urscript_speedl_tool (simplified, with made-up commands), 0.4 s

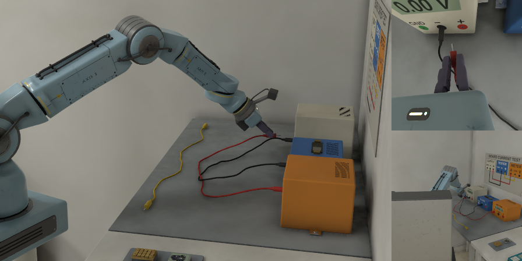R 214 550 1736, 72 69 8, 4 7 -100, 10. Base. Camera 1417, 0 30 95, 100 -1 0

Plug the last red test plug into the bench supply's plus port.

speedl(in_tool([0.001, 0.028, 0.070, -0.36, -0.02, 0.37]), a=5)
rq_move(255)
set_base([0.000, 0.000, 0.000])
